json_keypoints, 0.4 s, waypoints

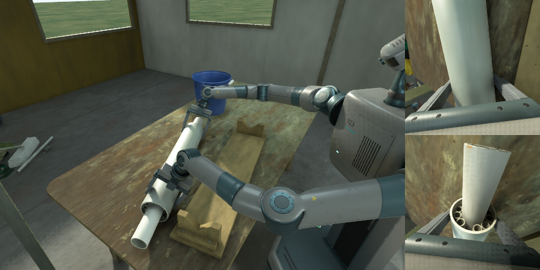R 616 -617 52, 42 38 -83, -88 38 -27, 114. L 815 -150 54, 46 -20 -87, -80 34 -50, 114. Camera 759 517 767, -15 -83 -53, -98 18 -1
{"right": {"points": [565.4, -662.8, 151.6, 674.8, -642.9, 70.7, 556.3, -592.1, 34.0]}, "left": {"points": [759.9, -126.5, 158.1, 761.3, -127.0, 20.6, 868.2, -173.1, 87.4]}}

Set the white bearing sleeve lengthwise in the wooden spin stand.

{"right": {"points": [540.7, -653.1, 218.2, 646.2, -634.5, 135.9, 538.2, -584.4, 102.0]}, "left": {"points": [752.5, -124.8, 225.0, 758.2, -126.8, 90.1, 855.5, -172.4, 151.8]}}
